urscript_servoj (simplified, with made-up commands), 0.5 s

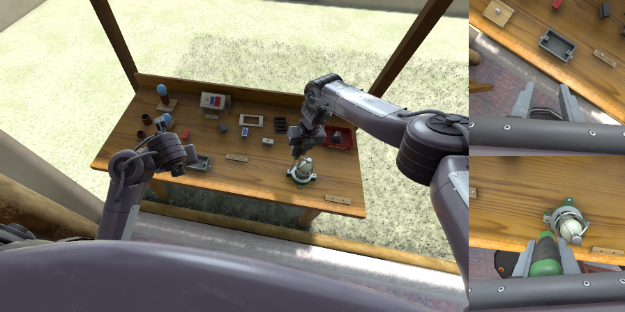R joints 77 9 -107 41 -68 5 -68, 600 -127 179, 0 0 -100, 24 -97 0, 29. L joints -12 7 4 127 -52 -95 -102, 419 243 274, 37 20 -91, 48 -88 0, 34. Torso joints 923. Base. Head 11 57. Camera 125 14 840, 53 11 -84, 20 -98 0
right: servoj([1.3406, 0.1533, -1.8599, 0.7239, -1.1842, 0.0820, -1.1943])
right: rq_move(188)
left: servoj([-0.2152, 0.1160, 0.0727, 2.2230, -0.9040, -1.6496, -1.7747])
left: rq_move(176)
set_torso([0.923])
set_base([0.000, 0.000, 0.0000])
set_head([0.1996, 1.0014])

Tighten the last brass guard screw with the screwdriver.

right: servoj([1.3512, 0.1370, -1.9296, 0.7173, -1.1471, 0.1357, -1.4478])
right: rq_move(255)
left: servoj([-0.2135, 0.1163, 0.0720, 2.2209, -0.9037, -1.6500, -1.7747])
set_base([0.000, 0.000, 0.0001])
